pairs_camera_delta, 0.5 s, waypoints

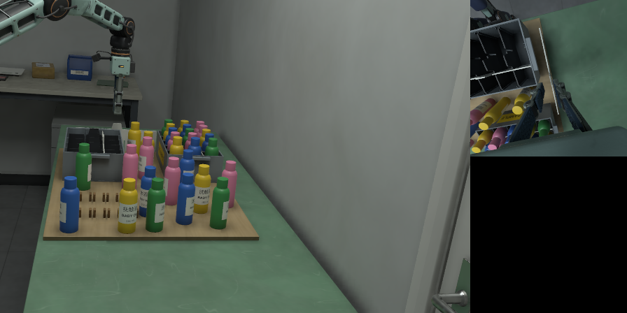R -413 -173 2000, -11 95 28, -28 -30 91, 24. Base. Camera 609, 11 -95 -28

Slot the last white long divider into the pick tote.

position x=-4 y=+55 z=+23 rotation rx=-0.1 ry=+2.6 rz=+1.1 | base forward=+0 left=+0 turn_left=+0.0
